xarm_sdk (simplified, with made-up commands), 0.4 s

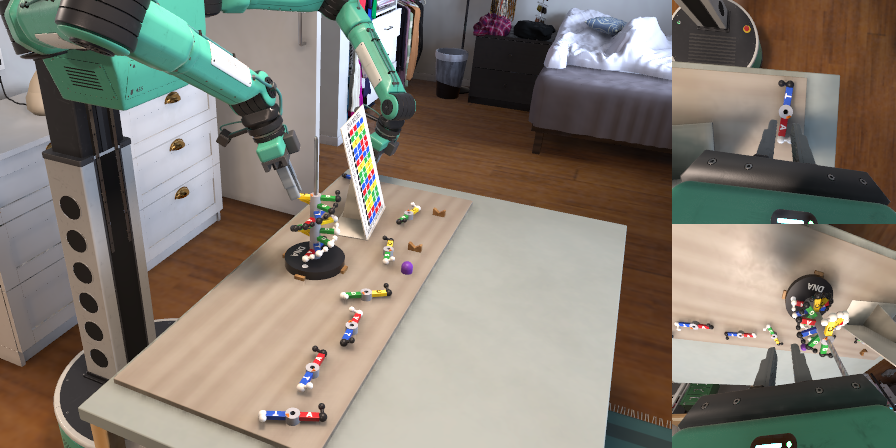R 511 -93 233, 34 15 -93, -40 92 0, 21. L 465 445 65, -37 4 -93, 11 99 0, 21. Base. Camera 1040 -1094 770, -35 81 -48, 91 41 3
right.set_servo_cartesian([510.6, -93.4, 233.4, 179.9, 22.0, -156.5])
right.set_gripper_position(164)
left.set_servo_cartesian([464.5, 444.7, 65.0, -179.8, -21.6, 173.5])
left.set_gripper_position(164)
base.move(0.0, 0.0, 0.0)

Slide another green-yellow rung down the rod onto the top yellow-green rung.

right.set_servo_cartesian([566.9, -111.3, 178.0, 179.6, 22.1, -150.0])
left.set_servo_cartesian([464.7, 446.0, 64.5, -179.7, -21.6, 173.5])
